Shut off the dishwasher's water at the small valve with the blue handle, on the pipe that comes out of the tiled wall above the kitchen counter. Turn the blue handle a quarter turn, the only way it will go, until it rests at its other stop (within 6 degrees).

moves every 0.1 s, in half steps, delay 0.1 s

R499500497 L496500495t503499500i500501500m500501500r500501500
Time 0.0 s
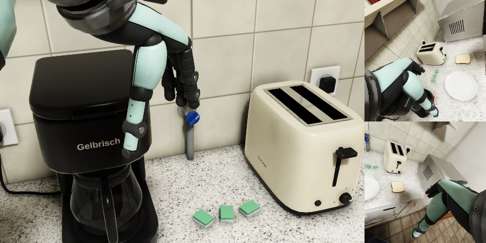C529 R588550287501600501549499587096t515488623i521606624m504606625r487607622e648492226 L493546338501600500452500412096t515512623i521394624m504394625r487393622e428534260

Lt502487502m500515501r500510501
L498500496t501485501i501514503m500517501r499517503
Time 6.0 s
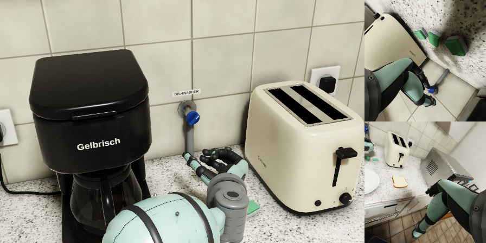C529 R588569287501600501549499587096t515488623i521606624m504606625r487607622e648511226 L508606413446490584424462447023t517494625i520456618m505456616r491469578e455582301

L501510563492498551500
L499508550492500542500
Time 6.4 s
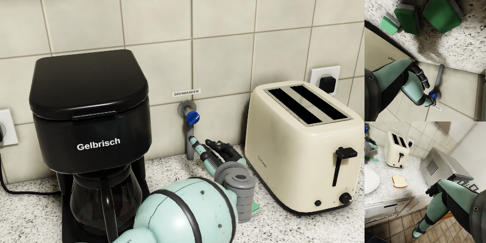C529 R588569287501600501549499587096t515488623i521606624m504606625r487607622e648511226 L509609426451476584443436448023t517494625i520456618m505456616r491469578e468584309

L498498508
L497496501499500502500
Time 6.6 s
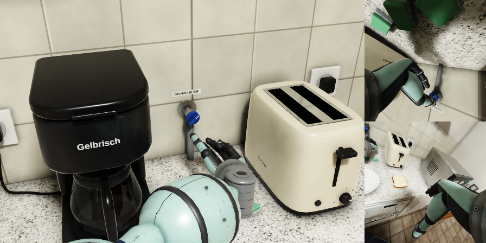C529 R588569287501600500549499587096t515488623i521606624m504606625r487607622e648511226 L509609428452475584446432450023t517494625i520456618m505456616r491469578e470584310

hold
hold
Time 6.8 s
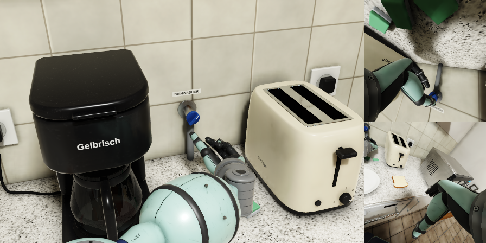C529 R588569287501600500549499587096t515488623i521606624m504606625r487607622e648511226 L509609428452475584447432450023t517494625i520456618m505456616r491469578e471584311

hold
hold
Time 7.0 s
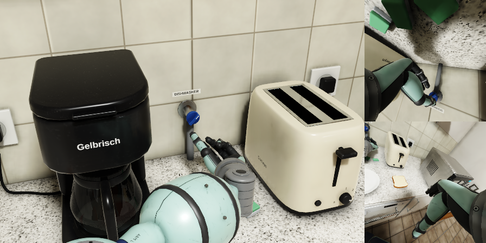C529 R588569287501600500549499587096t515488623i521606624m504606625r487607622e648511226 L509609428452475584447432450023t517494625i520456618m505456616r491469578e471584311

hold
L499498495
hold
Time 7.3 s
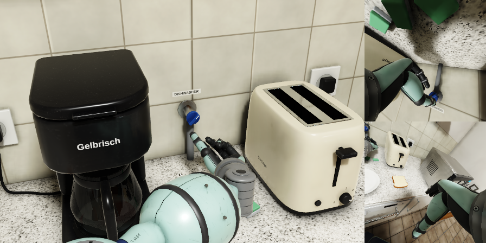C529 R588569287501600500549499587096t515488623i521606624m504606625r487607622e648511226 L509609428452475584447432450023t517494625i520456618m505456616r491469578e471584311

hold
L492488514
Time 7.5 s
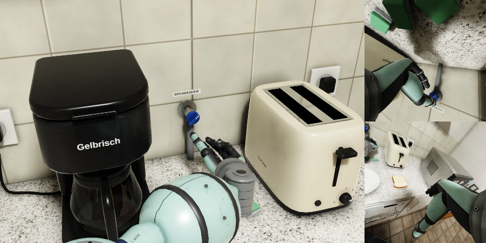C529 R588569287501600500549499587096t515488623i521606624m504606625r487607622e648511226 L509609428452475584447432450023t517494625i520456618m505456616r491469578e471584310

L486478529501500498500
L484480537
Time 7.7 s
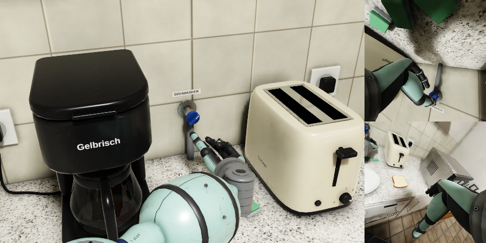C529 R588569287501600500549499587096t515488623i521606624m504606625r487607622e648511226 L509608429452475584447432450023t517494625i520456618m505456616r491469578e471584311

L485486535501500498500
L487490532
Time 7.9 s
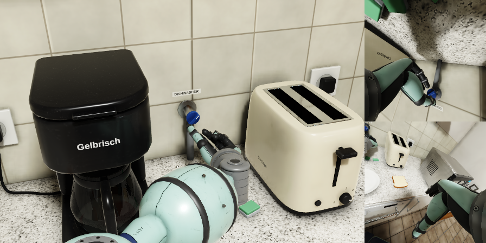C529 R588569287501600500549499587096t515488623i521606624m504606625r487607622e648511226 L507606434452475584446433449023t517494625i520456618m505456616r491469578e474583312

L488494525
L491496516
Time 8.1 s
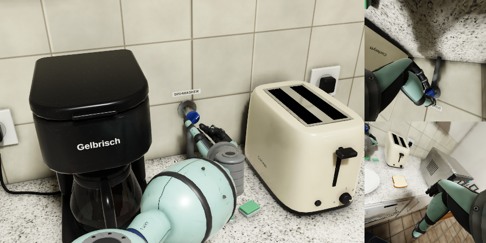C529 R588569287501600500549499587096t515488623i521606624m504606625r487607622e648511226 L506605438452475584446433449023t517494625i520456618m505456616r491469578e476583313

L491496508
L492496502
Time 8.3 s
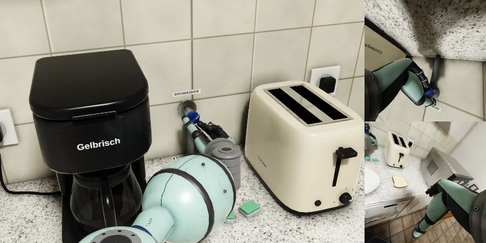C529 R588569287501600500549499587096t515488623i521606624m504606625r487607622e648511226 L505605440452475584446433449023t517494625i520456618m505456616r491469578e478583314

L494494499
hold
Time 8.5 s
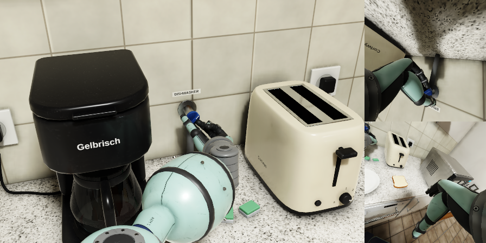C529 R588569287501600500549499587096t515488623i521606624m504606625r487607622e648511226 L504605441452476584446433449022t517494625i520457618m505456616r491469578e479583314

hold
L495496497i500498501
